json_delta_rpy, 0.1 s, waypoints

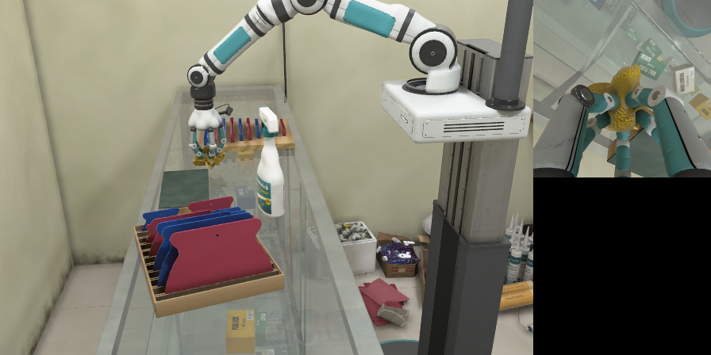R 682 -226 69, 0 1 -100, 26 97 1, 25, tips 0 -19 144, 19 -8 145, 14 16 144, -11 17 144, -18 -6 144. Base. Camera 588 1426 696, -5 -92 -40, -100 7 -2

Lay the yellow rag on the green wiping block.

{"arm": {"position": {"x": 0.9, "y": -0.3, "z": 13.1}, "rotation": {"roll": 0.3, "pitch": 0.8, "yaw": -16.7}, "grip": 0.06, "thumb": {"thumb_x": 0.0, "thumb_y": 8.5, "thumb_z": -4.0}, "index": {"index_x": -13.5, "index_y": 6.0, "index_z": -7.5}, "middle": {"middle_x": -10.3, "middle_y": -10.9, "middle_z": -7.1}, "ring": {"ring_x": 7.5, "ring_y": -12.0, "ring_z": -7.0}, "little": {"little_x": 13.5, "little_y": 4.0, "little_z": -7.4}}, "base": {"forward": 0.7, "left": -0.1, "turn_left": 0.0}}
